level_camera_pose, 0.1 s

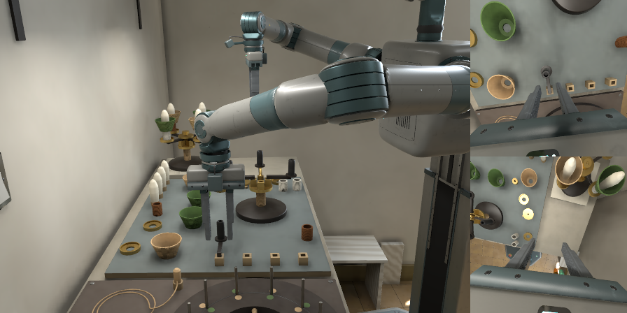R 60 271 1457, 0 100 0, -5 0 100, 70. L -53 482 874, 0 100 -6, 100 -1 -3, 40. Base. Camera 564, -1 31 95, 100 3 0
R515568614500600500495500600070 L487620469500600494600499497040 B500500500

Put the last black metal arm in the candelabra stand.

L487621469500600494600500497040
